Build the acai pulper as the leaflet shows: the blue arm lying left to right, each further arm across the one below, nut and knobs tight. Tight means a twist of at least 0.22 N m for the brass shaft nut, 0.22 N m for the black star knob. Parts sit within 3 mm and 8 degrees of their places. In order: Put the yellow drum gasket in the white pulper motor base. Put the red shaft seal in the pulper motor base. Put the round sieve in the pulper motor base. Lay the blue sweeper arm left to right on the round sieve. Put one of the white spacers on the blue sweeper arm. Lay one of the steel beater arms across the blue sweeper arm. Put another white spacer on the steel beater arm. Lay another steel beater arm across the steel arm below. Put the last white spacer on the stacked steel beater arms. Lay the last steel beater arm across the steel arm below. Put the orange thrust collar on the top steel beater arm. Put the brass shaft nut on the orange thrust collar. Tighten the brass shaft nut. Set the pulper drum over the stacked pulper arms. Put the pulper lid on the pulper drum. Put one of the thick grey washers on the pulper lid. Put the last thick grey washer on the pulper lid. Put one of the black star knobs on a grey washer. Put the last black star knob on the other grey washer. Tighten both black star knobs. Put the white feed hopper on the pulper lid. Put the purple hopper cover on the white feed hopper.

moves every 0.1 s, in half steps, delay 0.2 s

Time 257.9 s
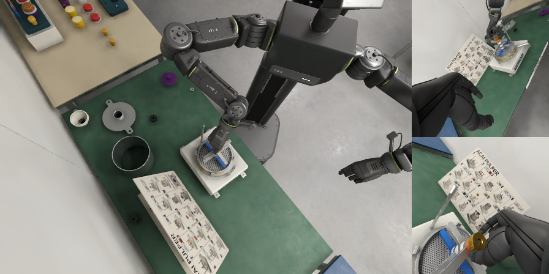C568 R526715326500600499439499421016t510520604i513560605m506537554r492534549l482533544e485648393 L632685298500600500597500523022t512485604i512437605m505464562r492466555l482467550e712662344

hold
R502496502502496502500t504514497i503485496r500501499e502492498
R502498502502490500500t501505499i501494499e502488502
R502498502500478500500t500499500i500501500r500499500
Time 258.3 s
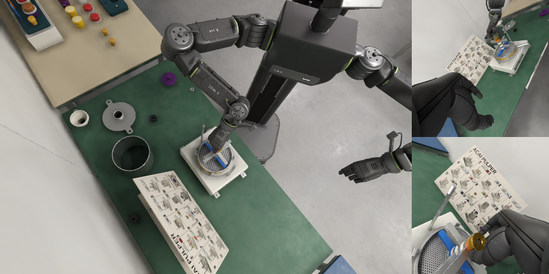C568 R526715326500600499438499421017t511519604i512560605m506538553r492534548l482534544e485647392 L632684298500600500597500523022t512485604i512437605m505464562r492466555l482467550e712662344

R500498502500462500500r500499501
R500498502500432502500t500498500i500502500
R498500502502402502500t500498500i500502500
R498500504502382500500t500496500i500503500e471530577
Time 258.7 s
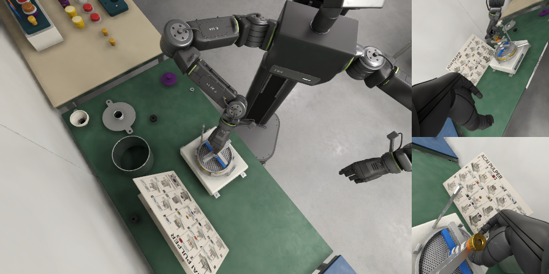C568 R526715326500600500451500413019t511518604i512562606m506538553r492534548l482534544e484646394 L633684298500600500597500523022t512485604i512437605m505464562r492466555l482467550e712662344

R498500504500374498500t500497500
R498498502500376498500m500499503r500500502l500500501
R498496498498380498500t501500500m500500505l501498502e493518517
R498496496498380498500r499501504l500499504
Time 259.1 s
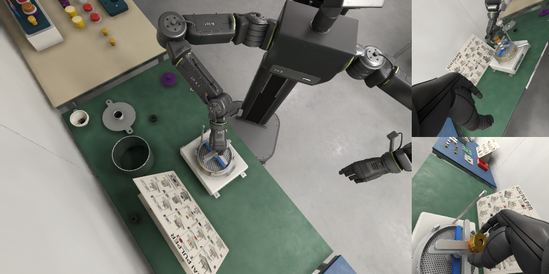C568 R526715327499600502525502403024t511514604i512565606m506537554r492534549l482534544e479650408 L632684298500600500597500523022t512485604i512437605m505464562r492466555l482467550e713662344

R500496498498376496500i501500500m499500505r499500503
R500496500498372496500t501500500m499499504l500500502
R502496500499370494500m500499504r500500502l500500501
R504496502500370496500m500500502l500500501e530514411
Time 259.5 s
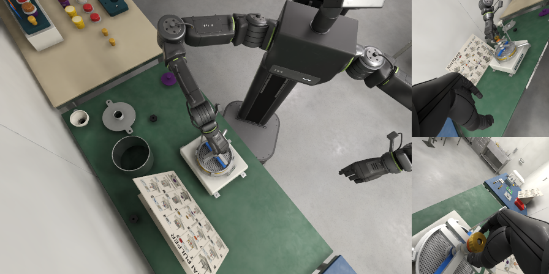C568 R526715326497600501577503436024t512515604i512565606m505537559r491534552l482533547e479653407 L632684298500600500597500523022t512485604i512437605m505464562r492466555l482467550e712662344

R504496502502372496500r500500502l500500501
R504496502502404498500l500500501
R504496502502446498500l501500501
Rr500500501l501500501
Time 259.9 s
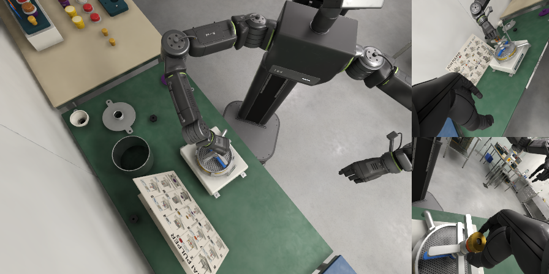C568 R526715326499600499600501505024t512514604i513565606m505537562r492534554l482533548e483657394 L632685298500600500597500523022t512485604i512437605m505464562r492466555l482467550e712662344

R500500504500494500500
R500500504l500500501
hold
R500498502500502500500t500504500i500495500
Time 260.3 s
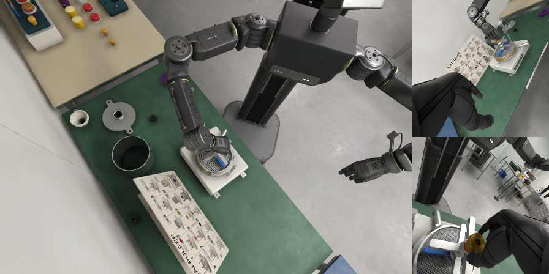C568 R526715326500600499598500520024t512514604i513565606m505537562r491534555l482533550e486657389 L632684298500600500597500523022t512485604i512437605m505464562r492466555l482467550e712662344

R500498502500508500500t500505500
R500498502500516500500i500494500
R500498504500528500500t500499500i500494500e491496517
R500500504500548500500i500494500
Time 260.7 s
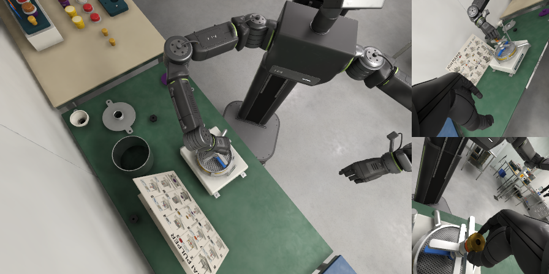C568 R526715326500600499599500517020t512516605i513560606m505537562r491534556l482533550e485657390 L632685298500600500597500523022t512485604i512437605m505464562r492466555l482467550e712662344

R500500504500578500500t501506499i500494499e477490554
R498500502498604500500t501514497i501488496m500500498r500500498l500500498
R498498502498620500500t502520496i503483494m500500497l501500498e475476579
R498498502498624498500i503482494r500500497
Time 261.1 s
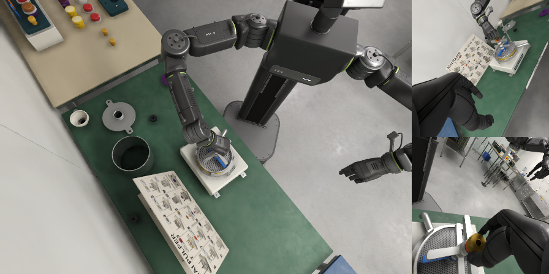C568 R526715326499600500599501486019t512516604i513558606m505537562r491534556l482533550e483657395 L633684298500600500597500523022t512485604i512437605m505464562r492466555l482467550e713662344

R500498502498622498500i502481494m500500497l501501498
R502498504498620498500r500500498e491488539
R502498504498620498500m500500497r500500498l500500498e494508521
R502498502496624498500
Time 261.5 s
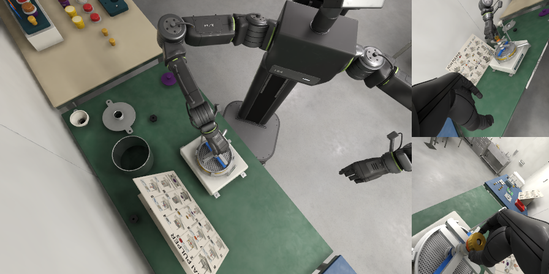C568 R526715326498600501558502419017t511518604i512558605m505537558r492534552l483533547e479652408 L633684298500600500597500523022t512485604i512437605m505464562r492466555l482467550e712662344

R500496502494628501500t504517496m500500497r500500498l500500498
R500496502494630501500e517498440
R502496502494630501500e529480415
R502496502496618502500m500501498r500501498l500501498e541458402
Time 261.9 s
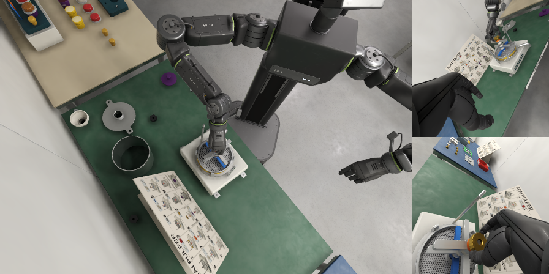C568 R526715326500600502498502400016t511519604i512559605m505537555r492534551l482533545e479653407 L632685298500600500597500523022t512485604i512437605m505464562r492466555l482467550e712662344

R502496502496582504500
Re526470453
hold
Rt504516496r500501499l500501499
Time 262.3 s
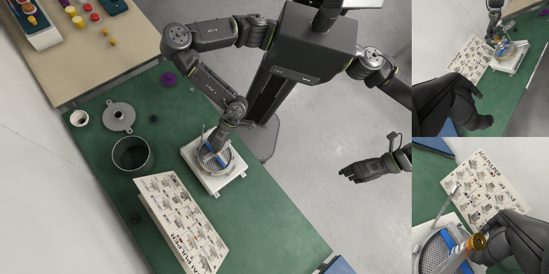C568 R526715326500600500440500420017t511519604i512559605m505538553r492535548l482534543e485648393 L632685298500600500597500523022t512485604i512437605m505464562r492466555l482467550e712662344

R500496502500502500500
hold
R502496502t503515496i503482495r500501499
R502496502500498500500t501508498i501491498
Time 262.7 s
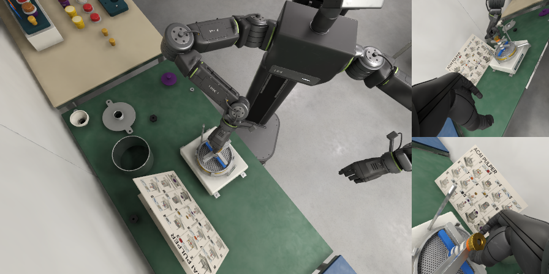C568 R526715326500600500438500421017t512519604i512559605m505538553r492536548l482535542e485647392 L632684298500600500597500523022t512485604i512437605m505464562r492466555l482467550e712662344

R502496502500494500500t499500500i500501500r500499500
R502496502500484500500t500499500r500499501e499490508
R502498502500472500500t500498500i500501500
R500500502500448500500t501498500i500502500
R500500502500418500500t500497500i500503500
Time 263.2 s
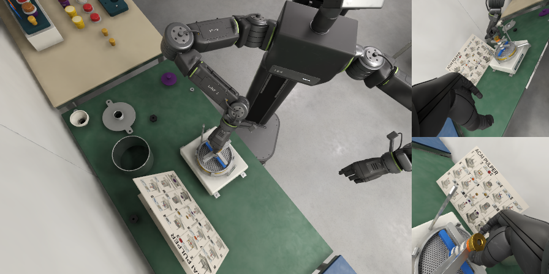C568 R526715326500600500441500419019t511517604i512561605m505538553r492535547l482535542e485647393 L632684298500600500597500523022t512485604i512437605m505464562r492466555l482467550e712662344

R498500504500396500500i500503500
R498500504500386500500t500498500m500499502r500500502l500499502e472528573
R498498504500384500500t501499500i501501500m500499506r500498503
R498498502500382498500t501500500i501500500m500498506r500499505l500498505
